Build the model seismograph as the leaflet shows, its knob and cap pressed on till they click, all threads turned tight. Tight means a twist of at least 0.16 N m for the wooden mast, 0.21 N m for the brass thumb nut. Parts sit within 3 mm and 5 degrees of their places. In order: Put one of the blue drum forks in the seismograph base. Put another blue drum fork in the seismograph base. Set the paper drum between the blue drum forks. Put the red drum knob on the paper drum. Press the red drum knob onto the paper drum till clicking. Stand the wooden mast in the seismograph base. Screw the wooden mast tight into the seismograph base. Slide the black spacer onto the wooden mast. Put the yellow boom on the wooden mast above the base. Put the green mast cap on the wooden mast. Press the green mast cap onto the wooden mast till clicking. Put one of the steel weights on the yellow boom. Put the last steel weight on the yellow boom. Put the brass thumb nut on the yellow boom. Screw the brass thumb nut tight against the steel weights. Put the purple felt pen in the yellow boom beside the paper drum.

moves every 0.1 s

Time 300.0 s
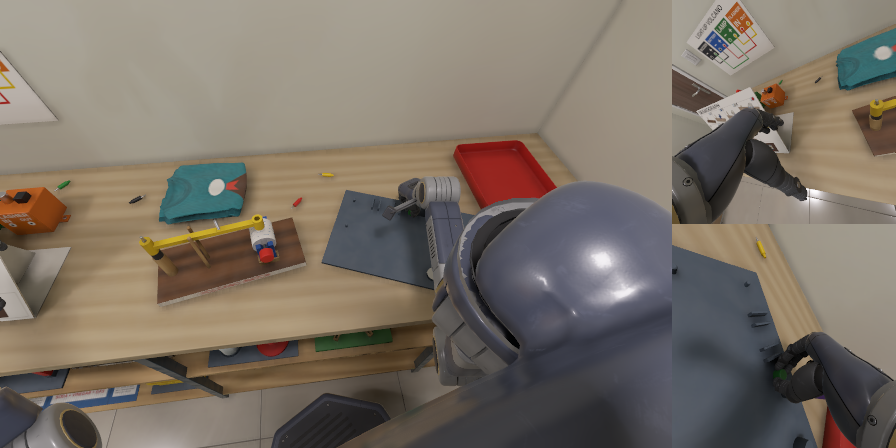C553 R552660383526596509468500595010t516534624i524558625m506560625r490540563l479539557e552629280 L368602304500600500557500418096t515512623i521394624m504394625r487393622l472396602e412611246

Rr500500497
Rr500500497l501501498
Rr500500497l500500498
hold
R500499499r500501497l500500498
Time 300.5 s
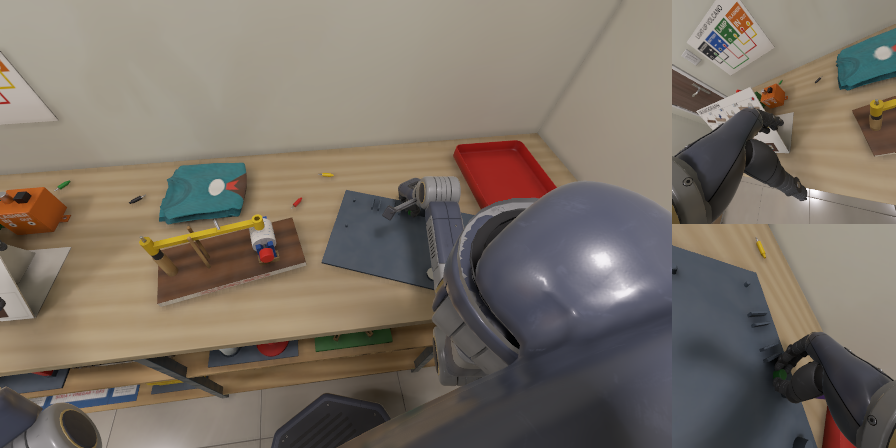C553 R552660383526596509468500595010t515534624i524557625m506560625r490540559l479540553e552629280 L368602304500600500557500418096t515512623i521394624m504394625r487393622l472396602e412611246

R500492499
R499484498500499500500t500509497i499496498m500495498l500501498
R494476497500497500500r499501498
R486472495500495500500l500501499
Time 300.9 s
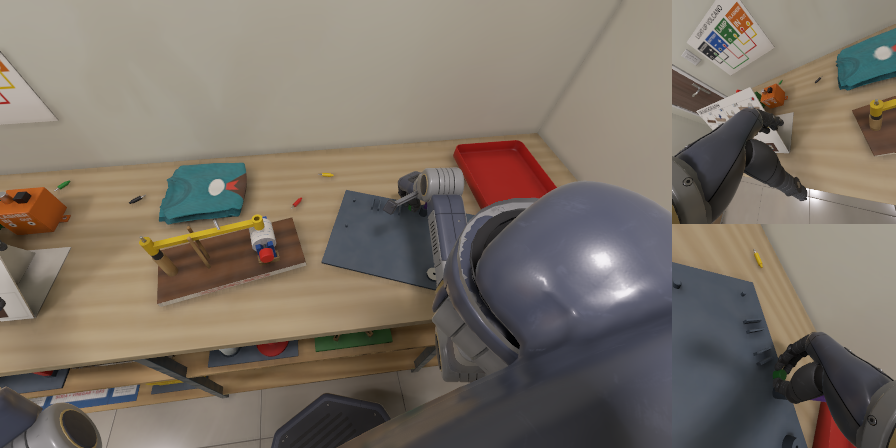C553 R550652383526596510465500594010t515534624i524558625m507560625r490542556l478541551e553628281 L368602304500600500557500418096t515512623i521394624m504394625r487393622l472396602e412611246

R474472490500491500500i499496499r500501499
R463473487500488500500e504498505
R454473484500485500500e505497507
R450472483500482500500t500511497i499495498m499494498r500501500
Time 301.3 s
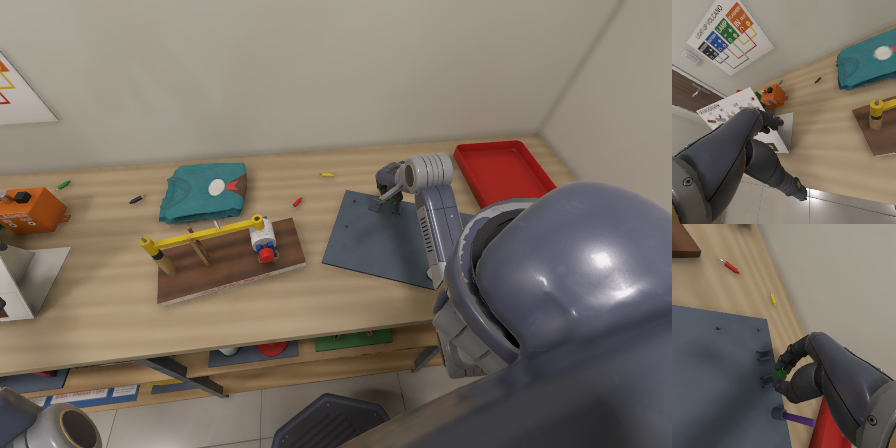C553 R534637375524596515446500584010t515534624i523558625m507560625r490542556l478541551e557624282 L370599301500600500558500418096t515512623i521394624m504394625r487393622l472396602e415607244

R448473482499481500500t501512496i499494498m499493497
R448473482499482500500t501513496
R448473482500482501500i499494498
R448474482500482501500
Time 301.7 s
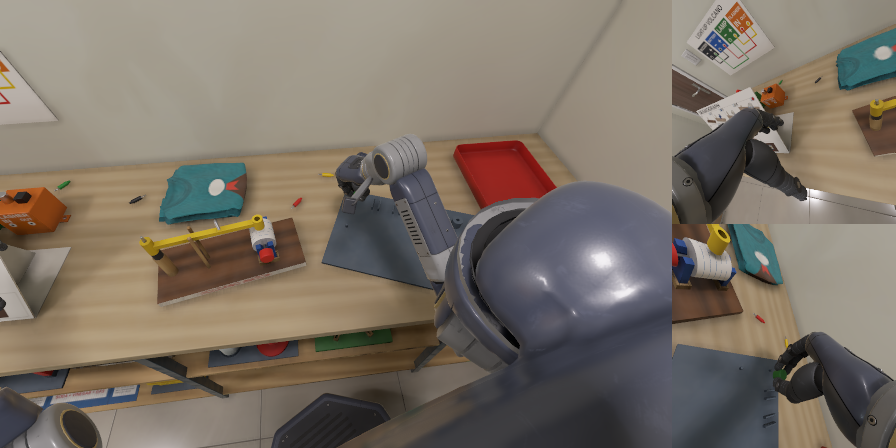C553 R511625368519596521425500566010t515534624i524557625m506560625r490543556l478542551e559622291 L370599301500600500558500418096t515512623i521394624m504394625r487393622l472396602e415608244

R447476481500481500500m500493497e503486536
R446479481500481500500t500511497m500494498e499484537
R445484481499481501500t500509498i499495499e491484535
R444487481499480501500t500511497e485484534
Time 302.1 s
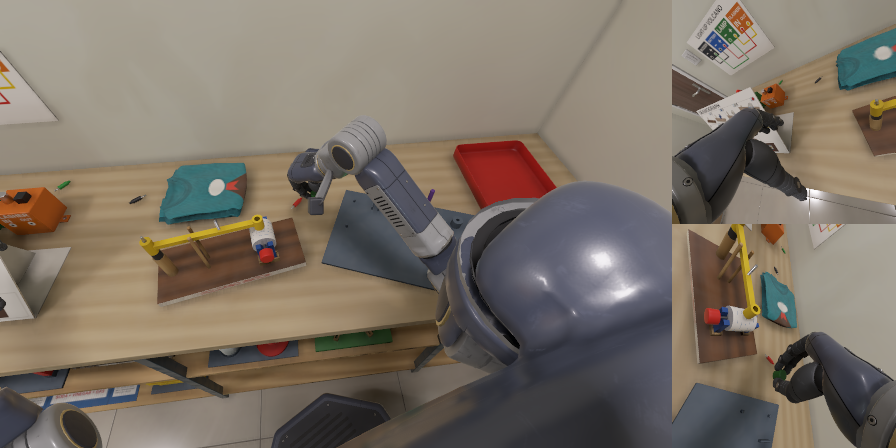C553 R486617360512596525409501541010t515534624i524557625m506560625r490543556l478542551e558615306 L370599301500600500558500418096t515512623i521394624m504394625r487393622l472396602e415608244

R443487481500480501500t500513496i499494498m500493497e481483533
R443487481500480501500t500514496e476482532
R444488481500480501500e472481530
R444488481500480501500e469480527
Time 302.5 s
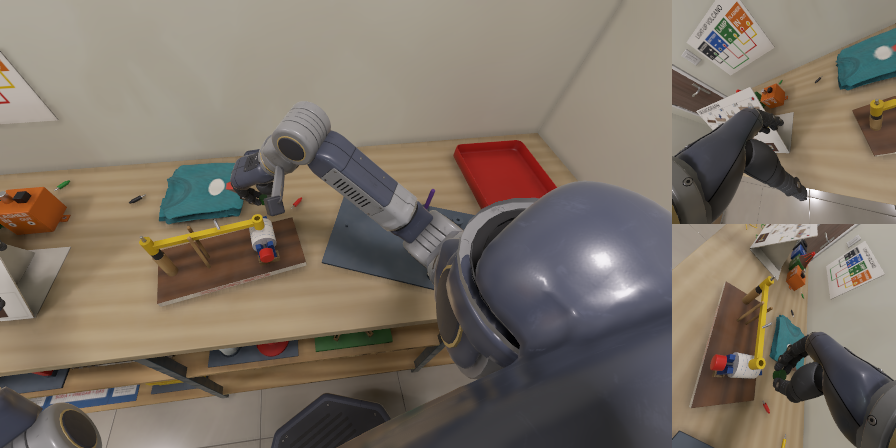C553 R458614353504596527401501512010t515534624i524557625m506560625r490543556l478542551e545610323 L368601304500600500557500418096t515512623i521394624m504394625r487393622l472396602e412610246

R444487482500480501500e465478523
R444487482500480501500e462477519
R444488481500480501500e460476516
R443487482500480501500
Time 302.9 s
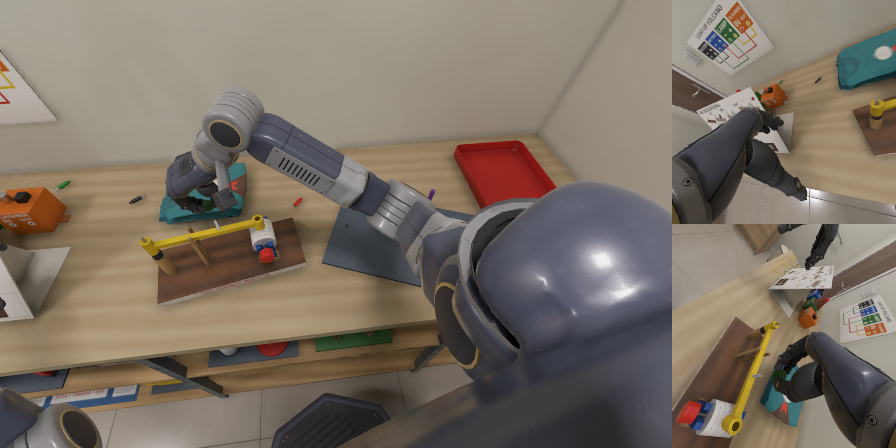C553 R435606343496596527402501480009t515534624i524557625m506560625r490543556l478542551e530596330 L370599301500600500558500418096t515512623i521394624m504394625r487393622l472396602e415608243

R444487483500481501500
R445489483500481502500
R449493484500482502500
R456498487501484501500
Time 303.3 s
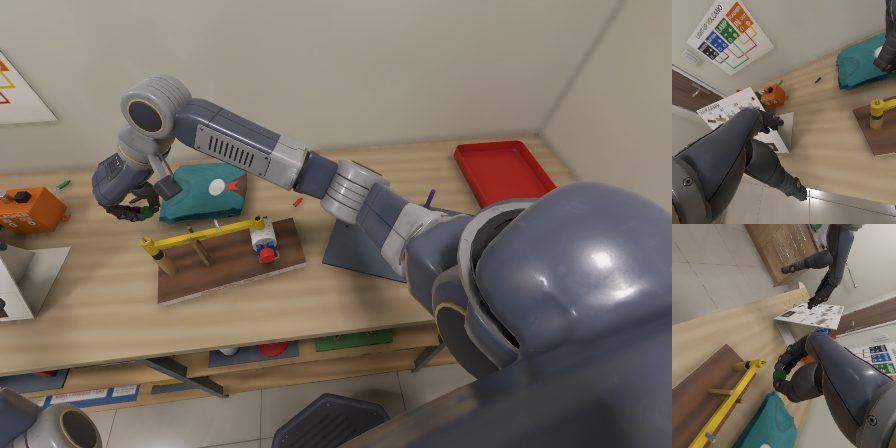C553 R408605337488596524411501454009t515534624i524557625m506560625r490543556l478542551e508588333 L368602303500600500557500418096t515512623i521394624m504394625r487393622l472396602e413611246

R470510491501489501500
R483521495500494501500
R493521499500497501500
R499515500t501509497i499496499m500495498
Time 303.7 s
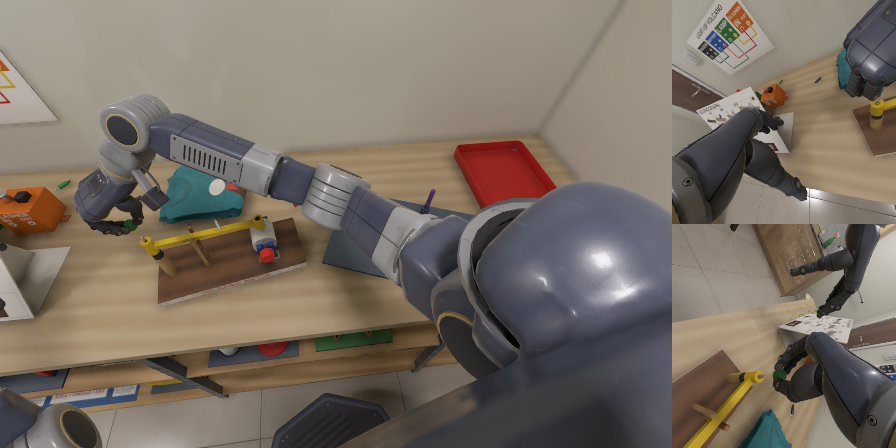C553 R401613335486596523416501446010t515534624i524557625m506560625r490543556l478542551e500587329 L368602303500600500557500418096t515512623i521394624m504394625r487393622l472396602e413611246

R501509500
R502505500
Ri499496498
hold
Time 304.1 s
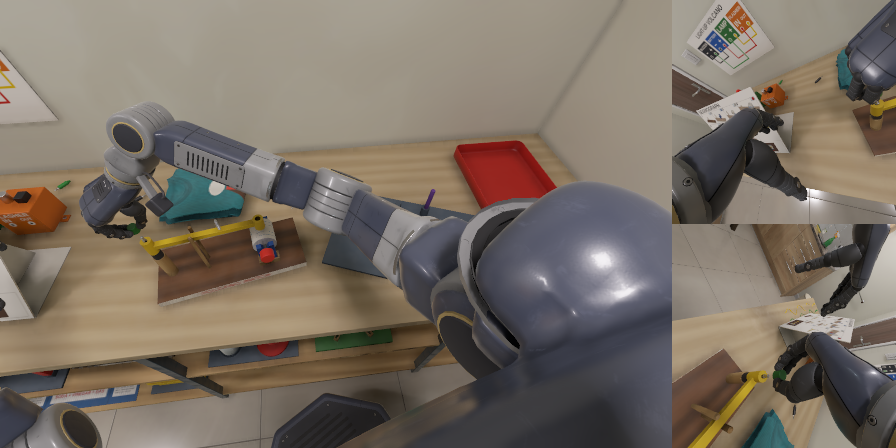C553 R401615335485596523416500446010t515534624i524557625m507560625r490543556l478542551e501589329 L368602303500600500557500418096t515512623i521394624m504394625r487393622l472396602e413611246

R501500500
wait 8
R502499499
hold
R502500500
hold
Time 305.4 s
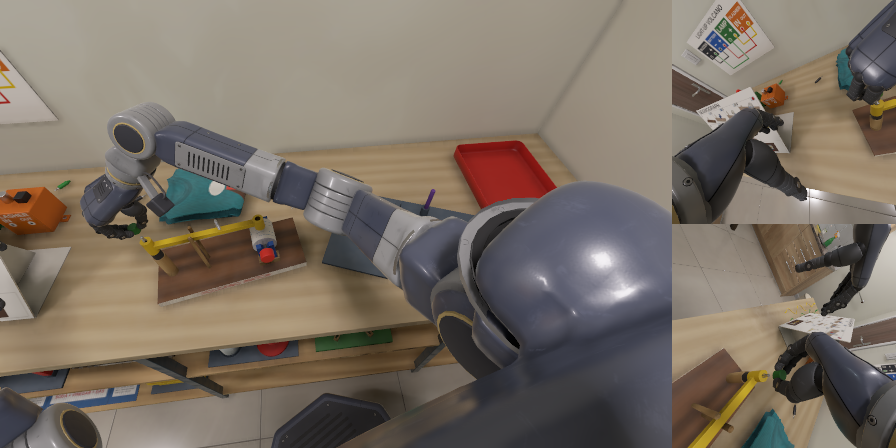C553 R401615336485596523416500446010t515534624i524557625m507560625r490543556l478542551e501589329 L368602303500600500557500418096t515512623i521394624m504394625r487393622l472396602e413611246

hold
hold
R502501499
R502504498
R502505498
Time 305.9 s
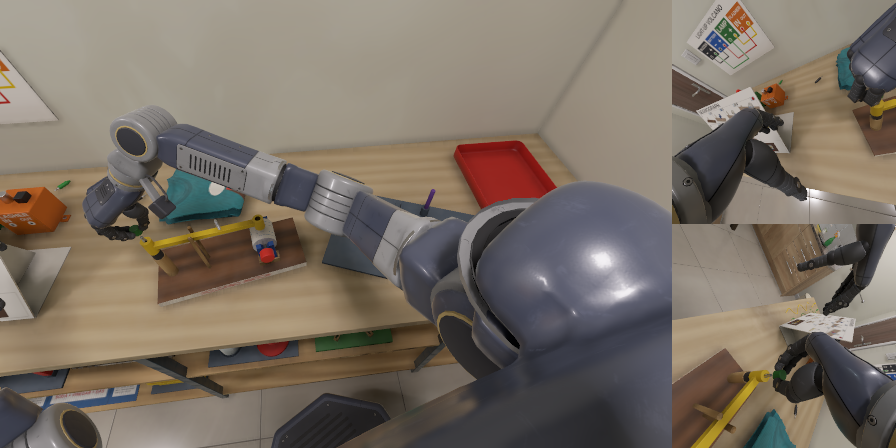C553 R401617335485596523416500446010t515534624i524557625m507560625r490543556l478542551e501590328 L368602303500600500557500418096t515512623i521394624m504394625r487393622l472396602e413611246

R502504499
R502504499e502500501
R501505499
R501503500
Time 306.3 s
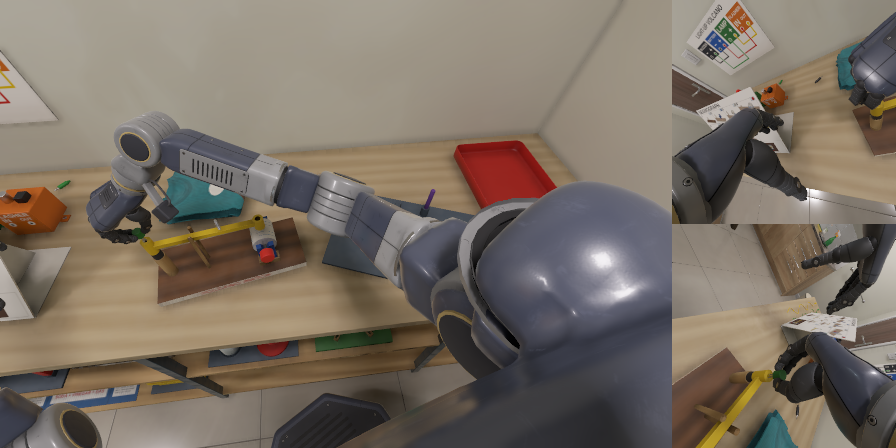C553 R401619335485596523416500446010t515534624i524557625m507560625r490543556l478542551e502590329 L368602303500600500557500418096t515512623i521394624m504394625r487393622l472396602e413611246

R501503499
R502502499
R502502499
R501503500
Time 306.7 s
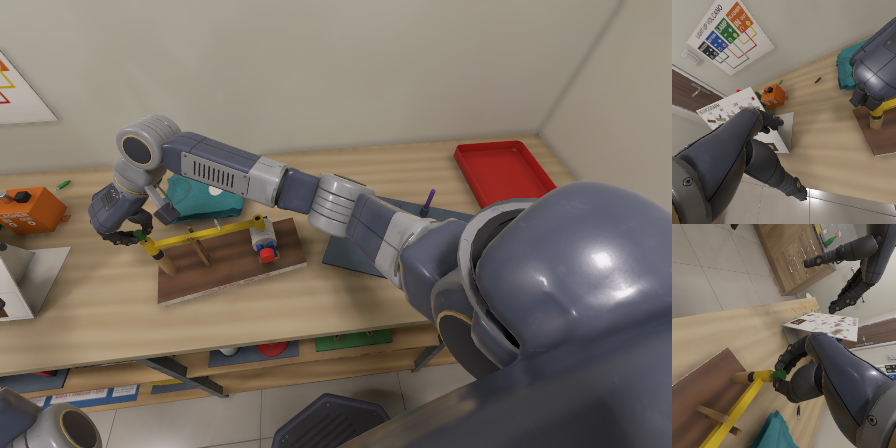C553 R401620335485596523416500446010t515534624i524557625m507560625r490543556l478542551e502591328 L368602303500600500557500418096t515512623i521394624m504394625r487393622l472396602e413611246

R501503500m499494497
R502503499
R502502499
hold
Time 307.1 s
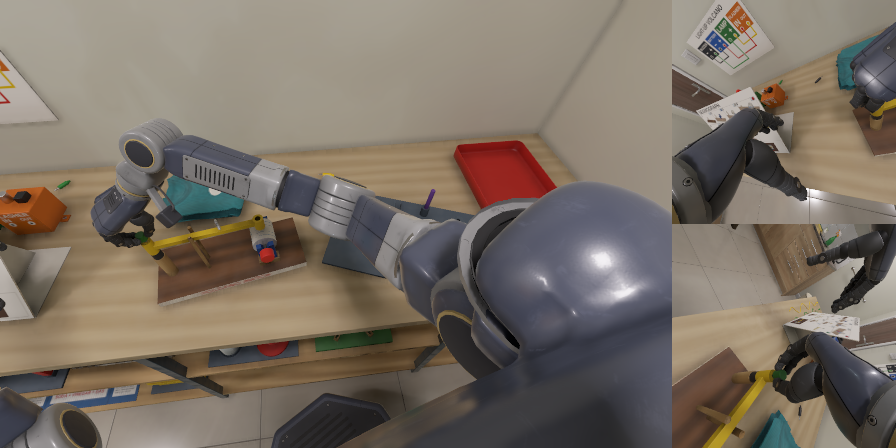C553 R401621335485596523416500446010t516534624i523557625m506560625r490543556l478542551e502592328 L368602303500600500557500418096t515512623i521394624m504394625r487393622l472396602e413611246

hold
R501499500t500505499i500498500m500497499
Rt500501500i500499500m500499500
Rt500499500i500501500m500501500
Rt500498500i500503500m500503500
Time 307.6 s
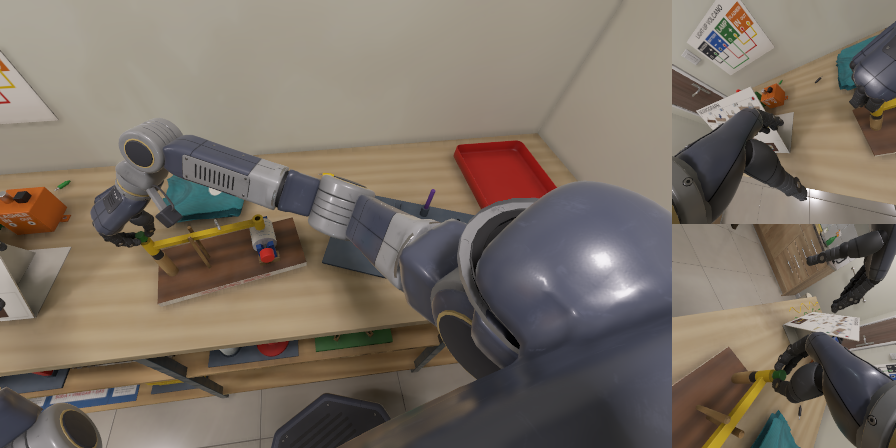C553 R401621335485596523416500446012t516532625i524558625m506561625r490543556l478542551e502591328 L368602303500600500557500418096t515512623i521394624m504394625r487393622l472396602e413611246

Rt500497500i500504500m500504500
Rt500494500i500508500m500506500r500499502l500499501
Rt500496500m500504500r500497503l500499503
Rr500498506l500499503
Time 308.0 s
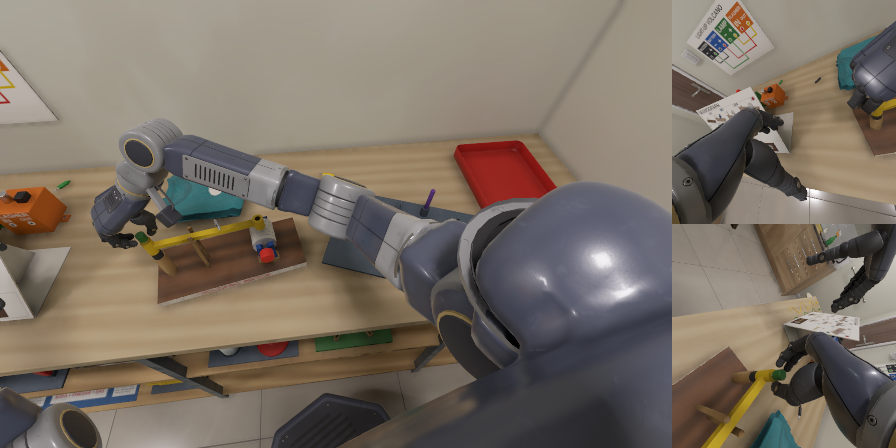C553 R401621335485596523416500446024t516527625i524566625m506566625r490541558l478541552e502591328 L368602303500600500557500418096t515512623i521394624m504394625r487393622l472396602e413611246

Rl501499505
Rr500500503
Rr500500502l500500503
Rr500500502l500500502
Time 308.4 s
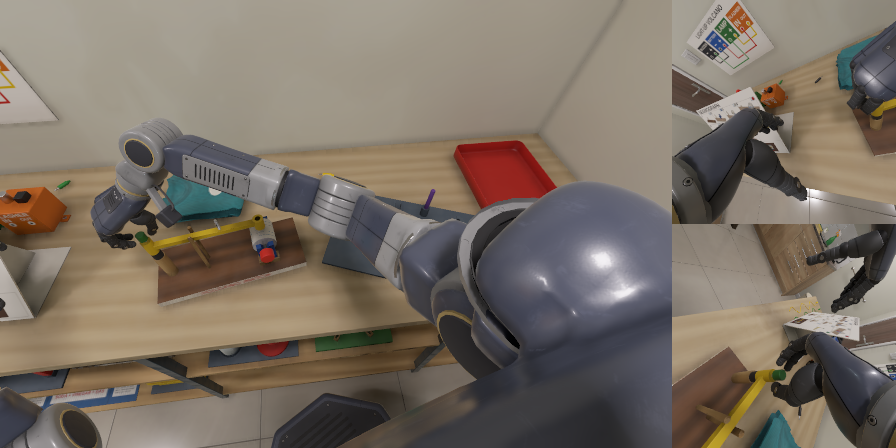C553 R401621335485596523416500446025t515527625i524567625m506567625r490540563l478540557e502591328 L368602303500600500557500418096t515512623i521394624m504394625r487393622l472396602e413611246

R501498499r500500502l500500502
R501494499499500500500r500500502
R501491500497500498500
R500493501495500496500l500499501
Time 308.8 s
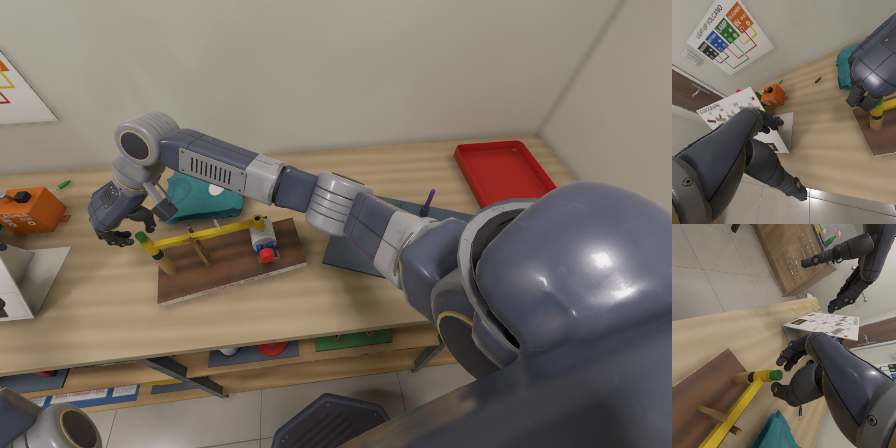C553 R401619335488597520416500446025t515527625i524567625m506567625r490540565l478540559e501590328 L368602303500600500557500418096t515512623i521394624m504394625r487393622l472396602e413611246

R500496501492500495500
R499495501491500495500
R500495501491500495500
R500496501492500495500
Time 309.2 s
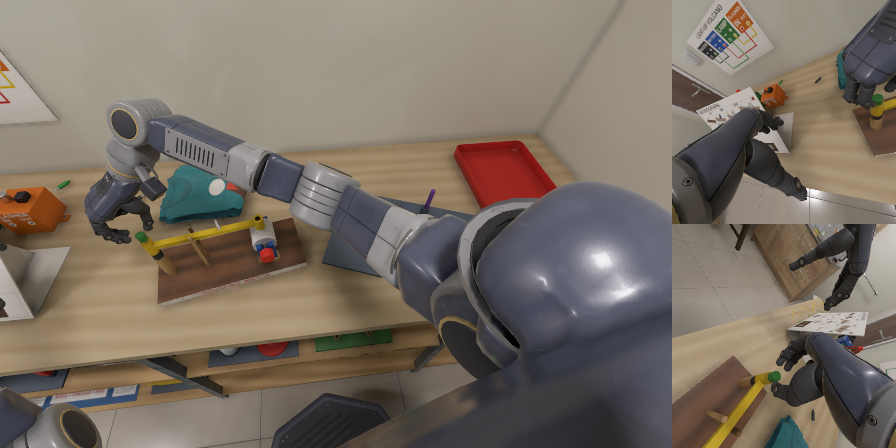C553 R401618336495600507416500446025t515527625i524567625m506567625r490540566l478539560e496585328 L368602303500600500557500418096t515512623i521394624m504394625r487393622l472396602e413611246

R500496501494500496500
R501497500496500497500
R501498499497500498500
R501498499498500499500
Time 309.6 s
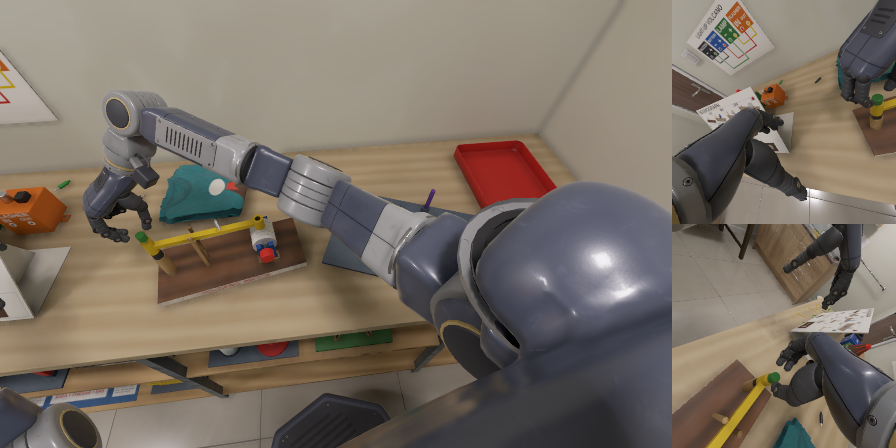C553 R401617335500600500416500446025t515527625i524567625m506567625r490540566l478539560e492581327 L368602303500600500557500418096t515512623i521394624m504394625r487393622l472396602e413611246

hold
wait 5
Rt500506500i500495500m500495500
R501500500
R501501500t499505500i500495500m500495500
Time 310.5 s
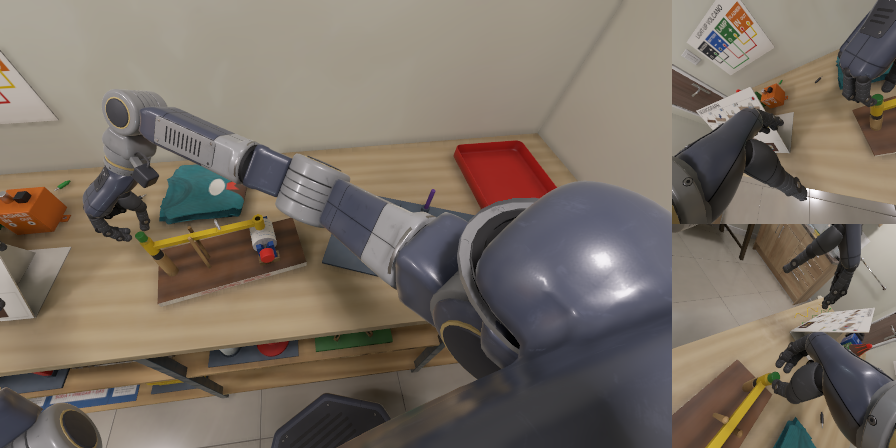C553 R401617336500600500416500446016t516532625i524563625m506562625r490540566l478539560e492580326 L368602303500600500557500418096t515512623i521394624m504394625r487393622l472396602e413611246

Rt499505500i500495500m500495500
Rt500505500i500495500m500495500
R502499499t500505500i500495500m500495500
Rt500505500i500494500m500495500
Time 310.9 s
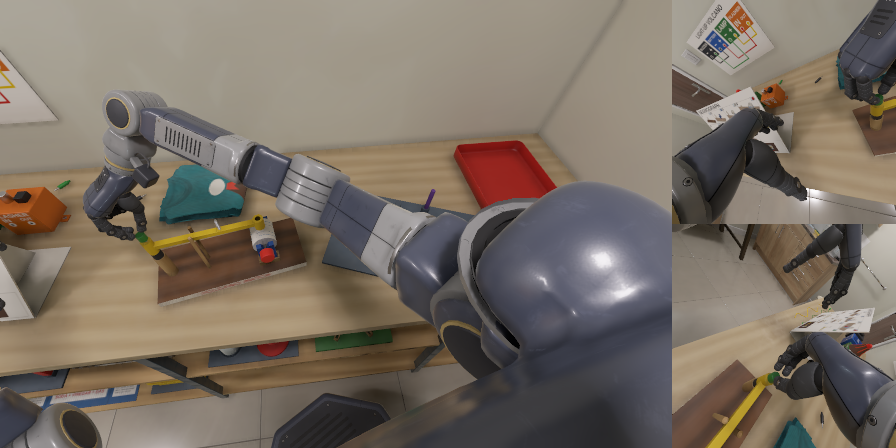C553 R401617336500600500416500446004t515537625i524557626m506556625r490540566l478539560e492580326 L368602303500600500557500418096t515512623i521394624m504394625r487393622l472396602e413611246

Rt500505500i500494500m500495500
Rt500505500i500494500m500495500
Rt500505498i499497499m500498499l501500499
R501501499t501510497i498495498m500496498r500500498l501501498
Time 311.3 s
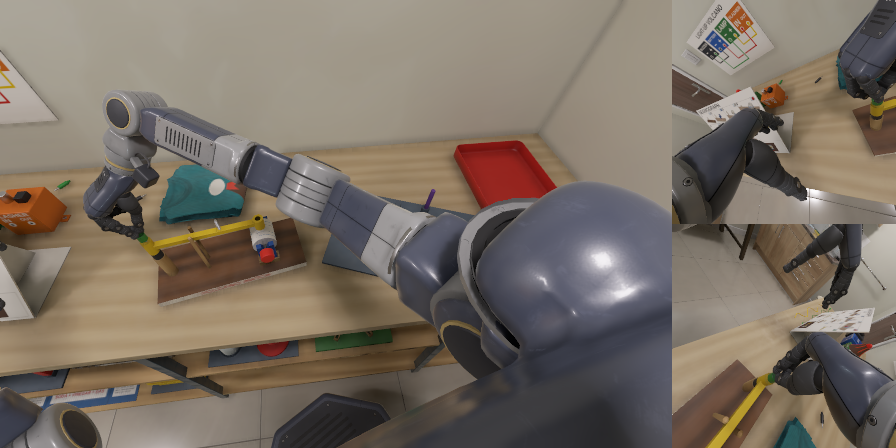C553 R401617336500600500416500446000t515542624i523551626m506552625r490540566l479539559e492580326 L368602303500600500557500418096t515512623i521394624m504394625r487393622l472396602e413611246

R501502499t501513495i498493497m500494497r500500497l501500497
R502503499t501508498i500497499m500496499l501500497
R502502499t501504499i501500500m500499500r500500497
R502502500i500501500l500501498
